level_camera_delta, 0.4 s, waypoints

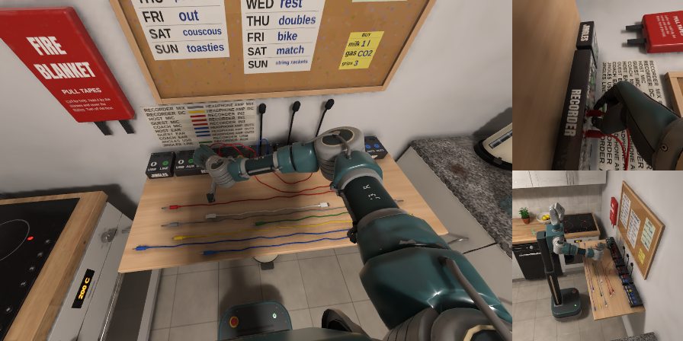R -186 558 505, 8 65 75, -94 -20 27, 4, tips 11 34 124, 16 62 126, 6 45 63, -11 43 56, -22 42 51. Base. Head -7 52. Camera 1542, 0 79 62, 100 0 0

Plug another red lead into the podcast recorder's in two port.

R500500500500500500504t501497500i499502499m500500502r500500502l500500502 B500500500
